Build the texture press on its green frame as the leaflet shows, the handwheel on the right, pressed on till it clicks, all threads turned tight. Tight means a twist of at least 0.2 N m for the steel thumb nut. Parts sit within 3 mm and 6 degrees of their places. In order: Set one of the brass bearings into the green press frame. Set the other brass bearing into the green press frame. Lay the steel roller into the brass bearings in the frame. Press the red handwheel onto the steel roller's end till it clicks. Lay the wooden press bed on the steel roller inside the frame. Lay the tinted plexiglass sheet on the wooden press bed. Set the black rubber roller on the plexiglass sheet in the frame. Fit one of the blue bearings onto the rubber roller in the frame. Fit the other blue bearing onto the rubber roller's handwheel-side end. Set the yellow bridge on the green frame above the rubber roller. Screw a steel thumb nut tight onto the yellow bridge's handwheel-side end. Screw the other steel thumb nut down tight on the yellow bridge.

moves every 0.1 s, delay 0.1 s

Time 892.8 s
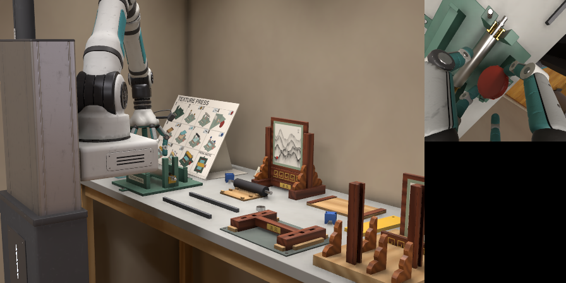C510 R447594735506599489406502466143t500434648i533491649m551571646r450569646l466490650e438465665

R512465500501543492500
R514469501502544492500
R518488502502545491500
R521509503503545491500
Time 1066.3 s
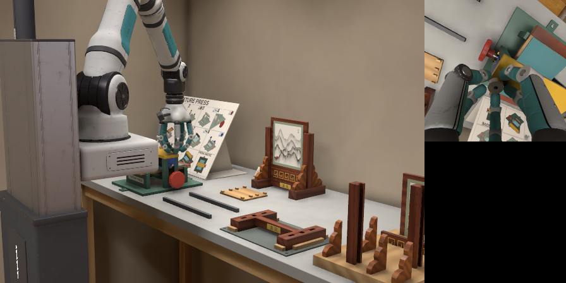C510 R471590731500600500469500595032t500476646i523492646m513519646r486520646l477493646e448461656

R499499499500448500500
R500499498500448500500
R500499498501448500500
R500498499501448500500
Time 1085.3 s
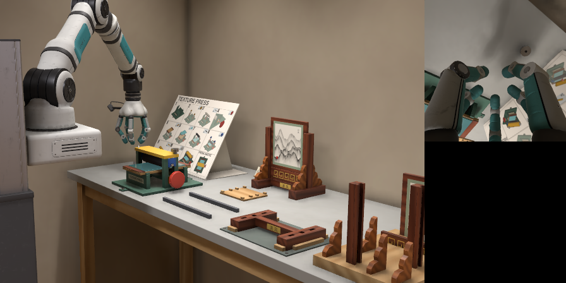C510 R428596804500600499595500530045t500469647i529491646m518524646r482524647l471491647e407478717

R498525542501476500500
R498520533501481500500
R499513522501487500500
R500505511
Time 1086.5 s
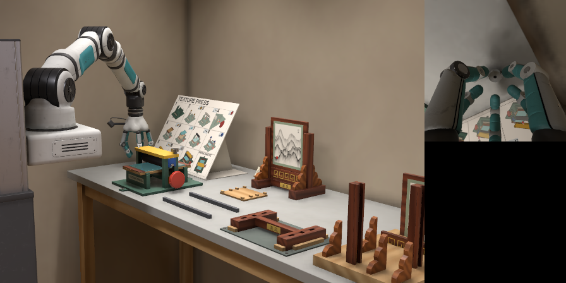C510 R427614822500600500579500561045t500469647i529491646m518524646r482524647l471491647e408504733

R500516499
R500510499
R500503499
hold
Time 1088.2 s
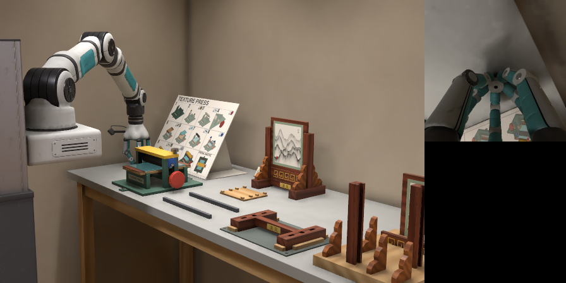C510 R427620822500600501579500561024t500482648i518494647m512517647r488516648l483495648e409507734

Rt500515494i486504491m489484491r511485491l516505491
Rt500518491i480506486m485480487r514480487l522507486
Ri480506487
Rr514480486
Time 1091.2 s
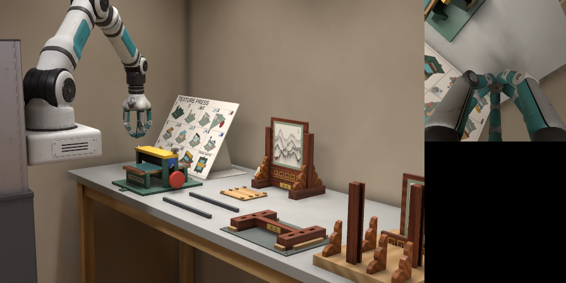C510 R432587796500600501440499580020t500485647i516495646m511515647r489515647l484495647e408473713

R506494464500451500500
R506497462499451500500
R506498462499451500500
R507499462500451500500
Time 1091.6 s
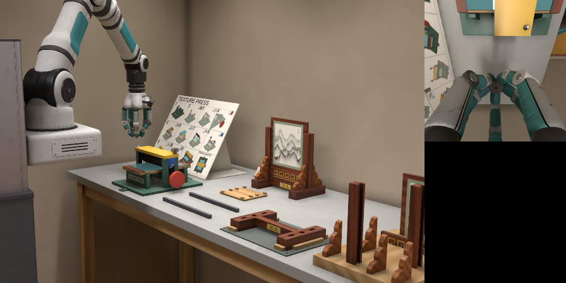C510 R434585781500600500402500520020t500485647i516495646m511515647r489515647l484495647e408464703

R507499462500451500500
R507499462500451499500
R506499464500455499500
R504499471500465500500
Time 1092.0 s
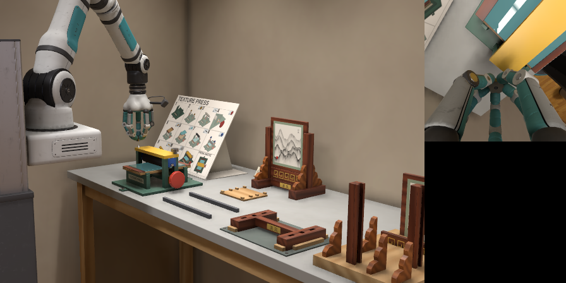C510 R437585765500600501413501450020t500485647i516495646m511515647r489515647l484495647e408458693

R503499481499476500500
R502499491499488500500
R500499497
hold
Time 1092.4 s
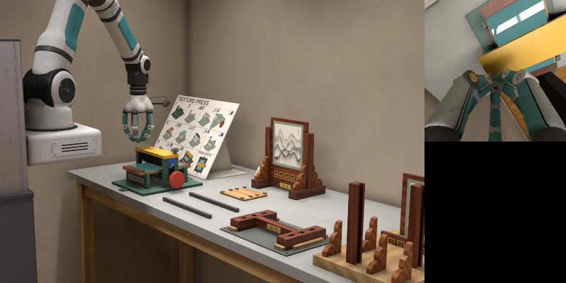C510 R438585759500600500432500427020t500485647i516495646m511515647r489515647l484495647e407456688

hold
hold
R499502499
R499504499i480503487m483484486r514480485l519511487
R499504499
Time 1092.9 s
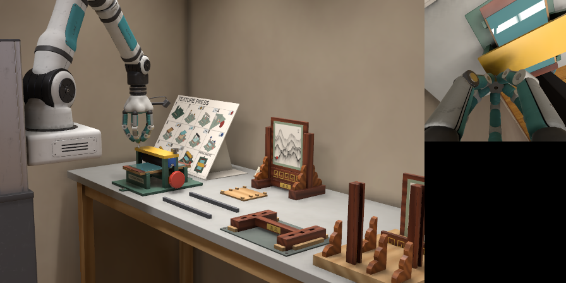C510 R438586759500600500431500427020t500485647i516495646m511516647r489515647l484495647e407456688

R500502499
R500501499
R500501499
R500502499
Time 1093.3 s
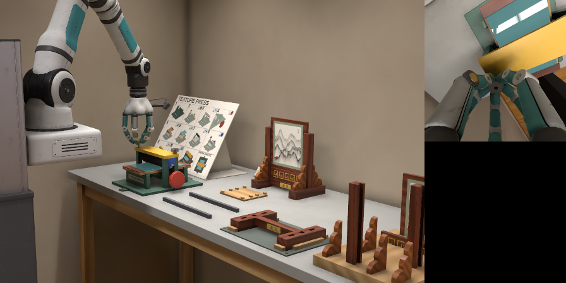C510 R438587759500600500431500427020t500485647i516495646m511516647r489515647l484495647e408456689

R500503498
R500503498
R499502499
hold
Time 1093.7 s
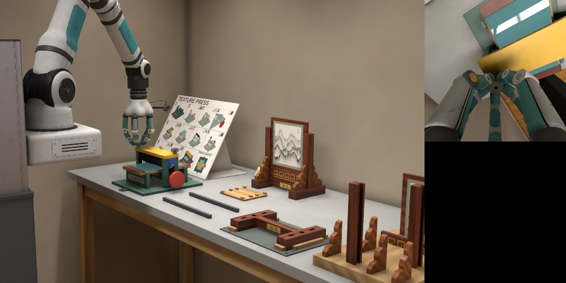C510 R438589759500600500431500427019t500485647i516495646m511516647r489515647l484495647e408457690

hold
R499501498501522500500
R499501498501544500500
R499500498500553500500
R499500498499554500500
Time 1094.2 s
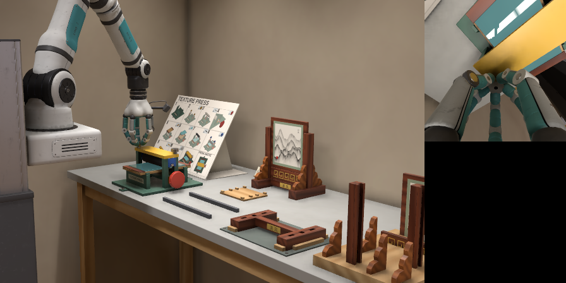C510 R438589759500600501412500452019t500485647i516495646m511515647r489515647l484495647e408457690

R499501498500555500500
R499501498500555500500
R499500498500555500500
R499500499500555500500
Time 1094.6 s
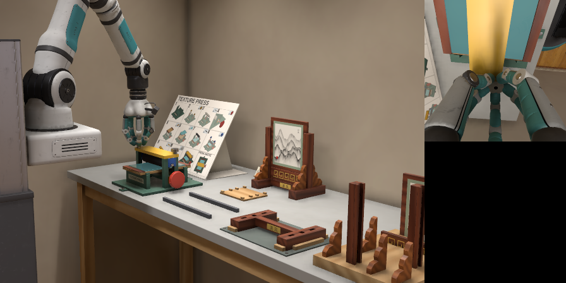C510 R438589758500600501404500529019t500485647i516495646m511515647r489515647l484495647e408457690

R498501499500554500500
R498500499500554501500
R498500499500555501500i481504488m483484487
R499501499500555500500
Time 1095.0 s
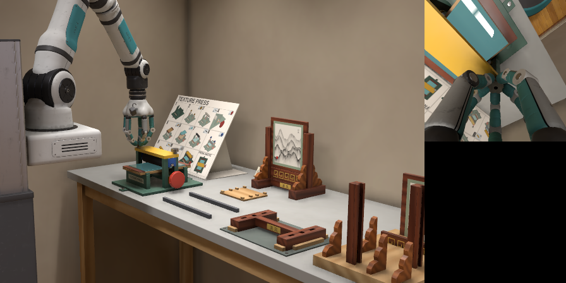C510 R438589758500600500454500589019t500485647i516495646m511515647r489515647l484495647e408457690

R499500499500555500500
R499500500500554500500
R499501500500554500500
R499500500501554500500
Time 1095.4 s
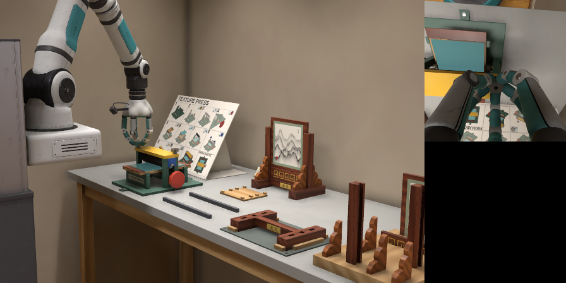C510 R437589758500600500532500595019t500485647i516495646m511515647r489515647l484495647e408457690

R499500500501555500500
R499501500500555500500
R500500500500554501500
R500500500501554500500
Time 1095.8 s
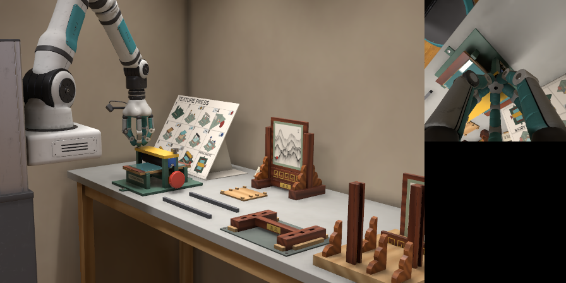C510 R437589758500600500590500543019t500485647i516495646m511516647r489515647l484495647e408457690

R500501500501555500500
R500500500500554500500
R500500500500554500500
R500501500501554500500
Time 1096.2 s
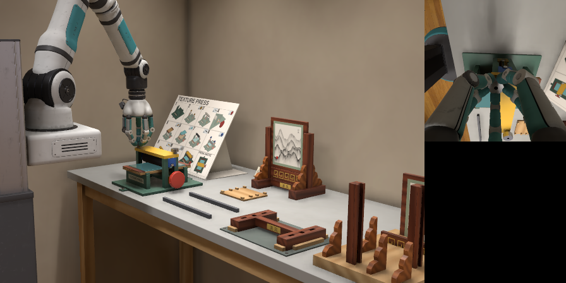C510 R437589759500600500594500466020t500485647i516495646m511516647r489515647l484496647e408457690

R501500499501554500500
R501500499500554500500
R501501499500554500500
R500500499501554500500i482504489m482484487l520510487
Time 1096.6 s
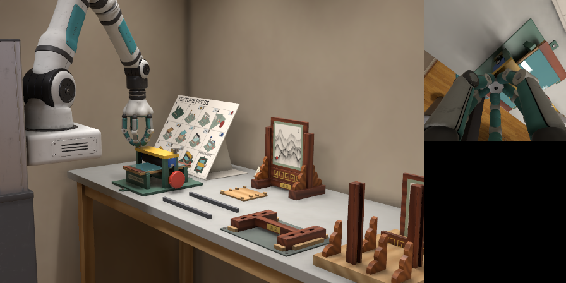C510 R437589759500600500541500409020t500485647i516495646m511516647r489516647l484496647e408457690

R500500498501544500500
R500501498500523500500
R499500498500507500500
hold
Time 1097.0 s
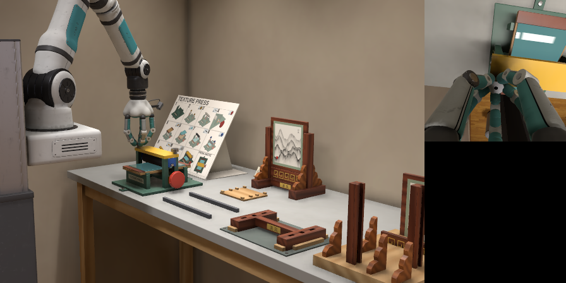C510 R438589759500600500482500402020t500485647i516495646m511516647r489515647l484496647e408457690

hold
R499501499t500509495i489502494m490491493r508488492l512506493
R499501499500498500500t500501500i499500500m499499500r501499500l501501500
R499500498500497500500t500499500i501500500m500501500r500501500l499500500
R499501498500493500500
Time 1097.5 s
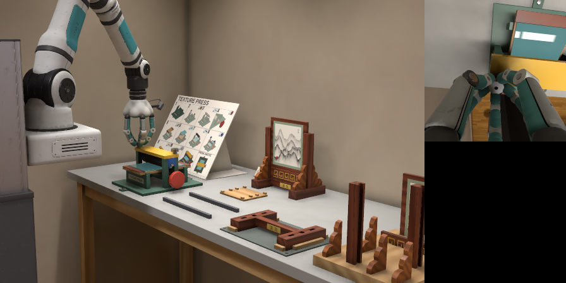C510 R438589759500600500482500402021t500485647i517495646m512517647r489516647l484495647e408457690

R499501498500476500500t500499499i500499499m500500499r500500499l499500499
R499500498500458500500i500499499m500500499r499500499
R499500498500449500500t500496500i503498500m503503500r497503500l496499500
R499499498500447500500t500491500i507496500m504505500r496506500l493498500
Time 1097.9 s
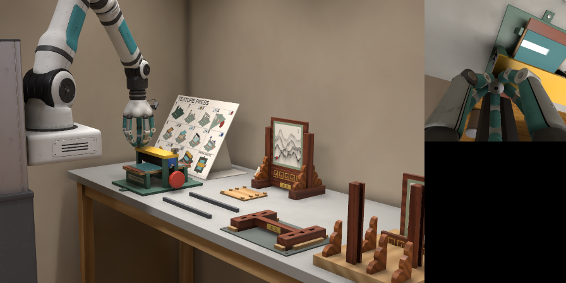C510 R438589759500600500515500401024t500483647i519495646m512518647r487517647l482494647e408457690

R499499498500448500500m503503500r497505500l495498500
R500499498500448500500t500496500i503499501m501501500r500501500l498499500
R500499498500448500500t500500499i499500501m499498500
R500499498500448500500t500501500r502498500
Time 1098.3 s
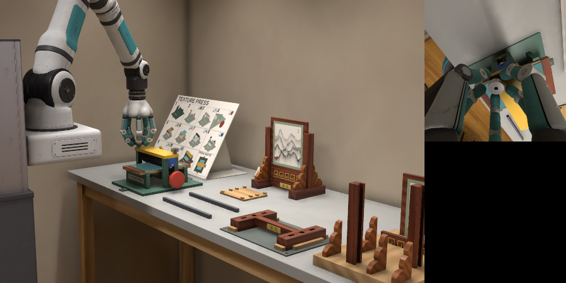C510 R437590759500600500580500440036t500475647i525492646m515521647r484522647l477493647e408457690

R499499499500448500500t500501500
R500499499500448500500
R500499498500448500500
R500499498500448500500
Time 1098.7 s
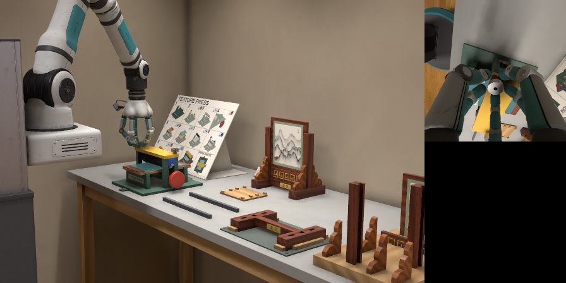C510 R437589759500600500599500513033t500476647i523492647m514519647r486520647l477493647e408457690

R500499498500448500500
R500499498500448500500
R500499499500448500500
R500499499500448500500
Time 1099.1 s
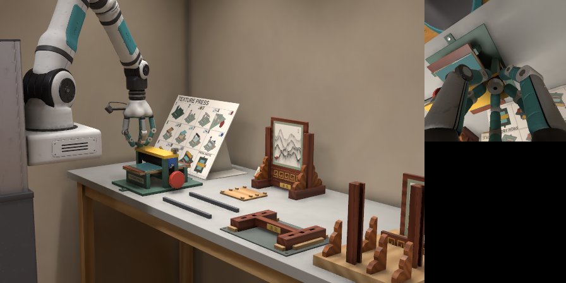C510 R437590758500600500562500578032t500476647i523492647m514519647r486520647l477493647e408457690

R500499499500448500500
R501499498500448500500
R501499499500448500500
R500499499500448500500
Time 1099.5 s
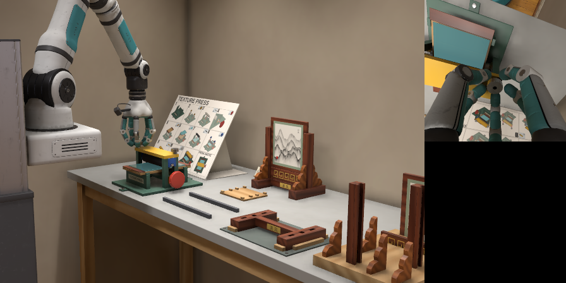C510 R438589759500600500490500599032t500476647i523492647m514519647r486520647l477493647e408457690

R499499499500448500500
R499499499500448500500
R500499499500447500500
R500499499500447500500
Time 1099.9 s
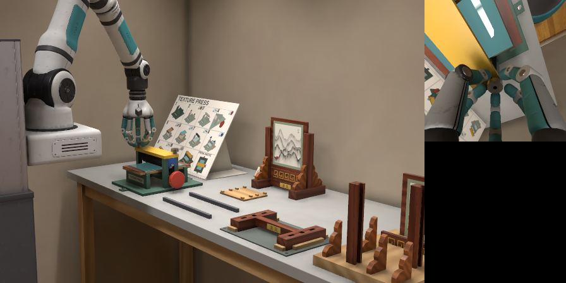C510 R438589759500600500423500564032t500476647i523492647m514519647r486520647l477493647e408457690

R500499499500448500500
R499499499501448500500
R499499498501448500500
R500499498500448499500
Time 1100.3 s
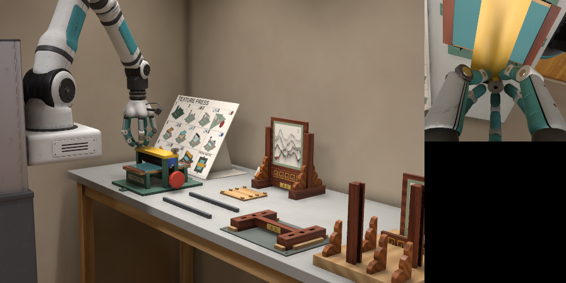C510 R438590759500600500400500492032t500476647i523492647m514519647r486520647l477493647e408457690

R500499499500448499500
R500499499500453500500
R500499498500472500500
R500499498500490500500
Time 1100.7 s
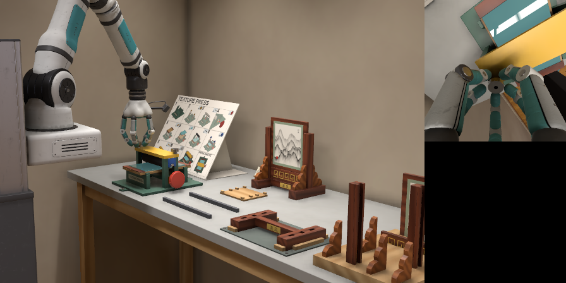C510 R438590759500600500433500426032t500476647i523492647m514519647r486520647l477493647e408457690

hold
hold
Rt500502500i497501500m498498500r501498500l502501500
R500499499500502500500t500505500i495502500m496495500r503495500l505501500
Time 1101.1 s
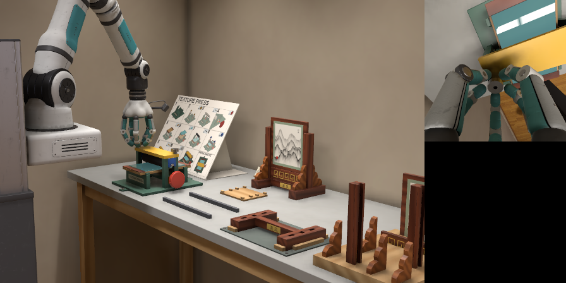C510 R438590759500600500439500420032t500476647i523492647m514519647r486520647l477493647e408457690

R500499499500503500500t500505500i495502500
R499499499501506500500t500505500i494502500m496495500r503495500l505502500
R499499499501523500500t500505500i497501500m499499500r504495500l505502500
R500499499500542500500t500501500i499501499m499499499r501499499l505502500
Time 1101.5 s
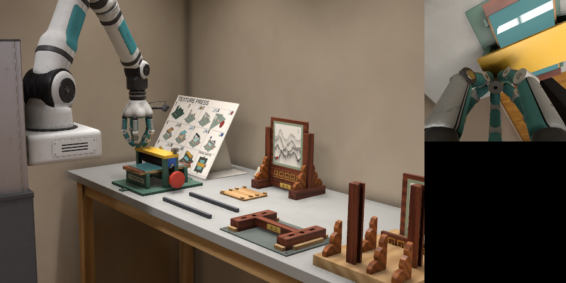C510 R438589759500600501433501426022t500481647i519493648m512515648r489515648l481494647e408457690

R500500499500551500500t500505497i491504495m494493495r504494495l507502496
R499500498500552500500t500510493i483506490m488486490r509487490l514504491
R499499498500552500500t500515491i477508485m484480485r513481486l520506486
R499499499500552500500i478508486m485482486r512482487
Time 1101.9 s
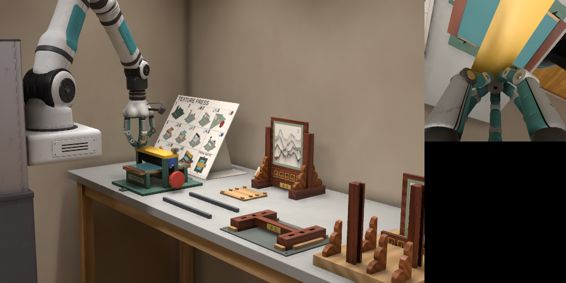C510 R438590759500600500400500491019t500482646i517494647m511514647r490514646l483495647e408457690

R500498499500552500500m485483487r512483488l520506487
R500498499501552500500
R500498499501552500500i479507487r513484488l520505487
R499498499500552500500
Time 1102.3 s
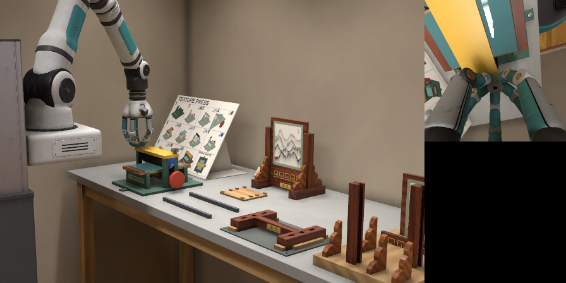C510 R438590759501600500422500563019t500483646i517494647m511513647r490513646l483495646e408457690

R499498499500552500500
R499498499500552500500
R499498499501552500500
R500498499501552500500
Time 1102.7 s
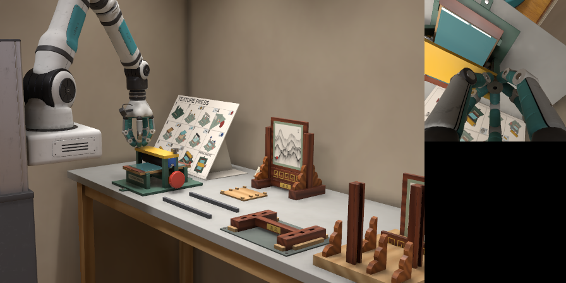C510 R438590759500600500488500599019t500483646i517494646m511513647r490513646l483494646e408457690

R500498499500553501500
R499498499500553501500
R499498499500552500500
R499498499500552500500
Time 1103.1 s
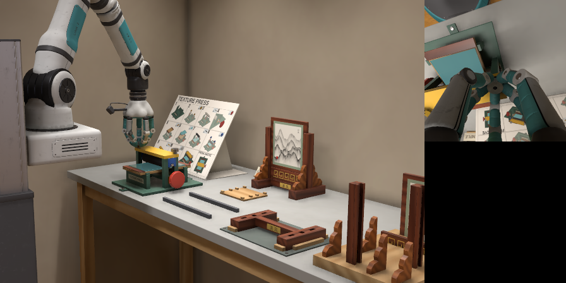C510 R438590759500600500561500579019t500483646i517494646m511514647r489513646l483494646e408457691

R499498499500552500500
R499498499501552500500
R499498499501552500500
R499498499500552500500
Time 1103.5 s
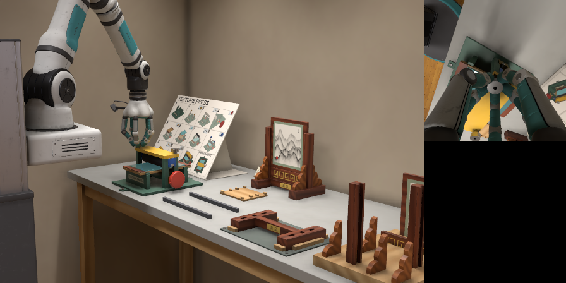C510 R438590759500600500599500514019t500483646i517495646m511514647r489514646l483494646e408457690

R499498499500552500500i479505488l521506487
R499498499500552500500
R499498499500552500500
R499498499500552500500
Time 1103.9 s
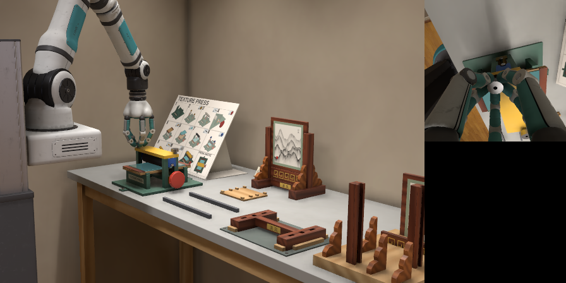C510 R438590759500600500581500441019t500483646i517494647m511514647r490514646l483494646e408457690

R499498499500552500500
R500498499500552500500
R500498499501552500500i479506487m484484487
R499498499501548500500
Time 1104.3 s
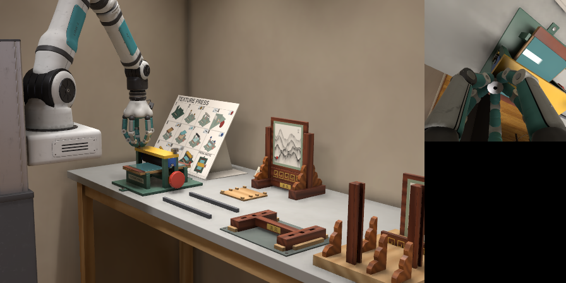C510 R438590759500600500517500401019t500483646i517494647m511514647r490514646l483494646e408457690

R499498499500529500500
R499498499500510500500
hold
hold
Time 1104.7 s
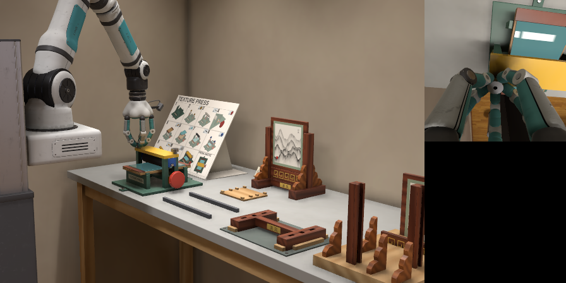C510 R438590759500600500481500402019t500483646i517494647m511514647r490514646l483494646e408457690

R500498499500499500500t500510494i485504491m488488491r509489492l515504491
R500498499500498500500t500503499i495501498m496496498r503497498l505501498
R500498499500497500500t500499500i501500500m501500500r500501500l499500500
R499498499500494500500
R499499499500477500500t500499499m500500499r500500499
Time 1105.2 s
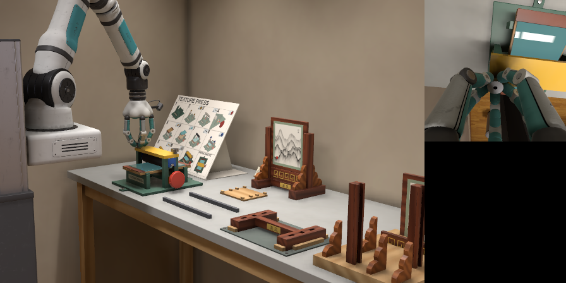C510 R438590759500600500483500401021t500482647i518494647m512515648r489515647l482494647e408457690

R500499499500458500500i500499499m500500499r500500499l499500499
R500499499500449500500t500497500i502498499m502502499r498502500l497499500
R500499499500448500500t500496500i503498499m503503499r498504500l496499500
R500499498500448500500i503499500l497499500
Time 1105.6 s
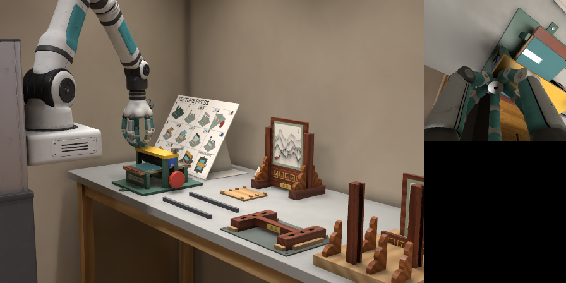C510 R437590759500600500534500406025t500480646i520494647m512517647r487516647l481494646e408457690

R500499498500448501500t500499500i502499500m502502500
R500499498500448501500t500499500m500501500
R500499499500448500500i501500500
R500499499501448500500
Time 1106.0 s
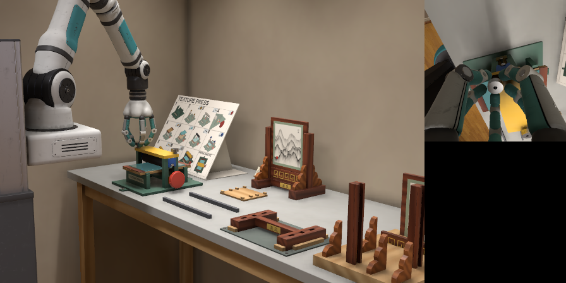C510 R438590759500600500590500457031t500477646i522492646m515519646r486519646l478493646e408457690

R499499499501448500500
R500499498500448500500
R500499498500448500500
R500499499500448500500
